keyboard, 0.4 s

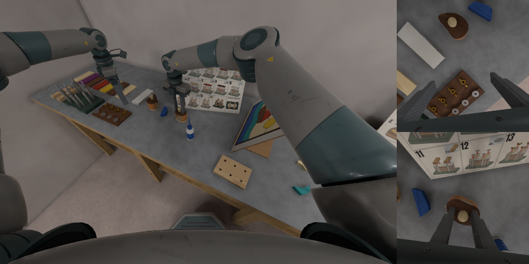R -104 507 559, 0 100 0, 89 0 -45, 36. L -407 441 598, 0 100 0, 47 0 -88, 125. Base. Head 0 52. Camera 580, 0 79 62, 100 0 0

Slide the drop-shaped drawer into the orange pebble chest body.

R> d1 x36
